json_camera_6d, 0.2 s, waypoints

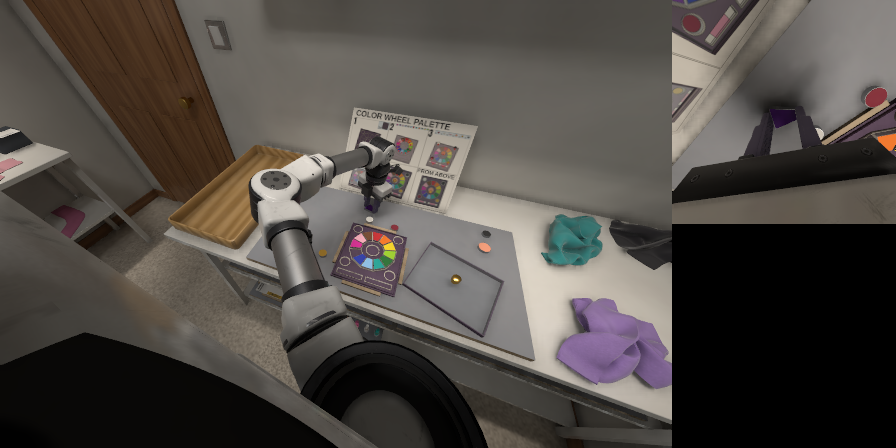R 127 -63 808, 0 65 76, 61 60 -51, 32. Base. Camera 1361, 0 -66 -75
{"arm": {"position": [0.127, -0.063, 0.808], "rotation": [0.789, -0.464, 0.403, 0.614, 0.598, -0.515], "gripper": 0.032}, "base": [0.000, 0.000, 0.000]}

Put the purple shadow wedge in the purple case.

{"arm": {"position": [0.126, -0.070, 0.794], "rotation": [0.789, -0.461, 0.406, 0.614, 0.594, -0.520], "gripper": 0.027}, "base": [0.000, -0.001, 0.000]}
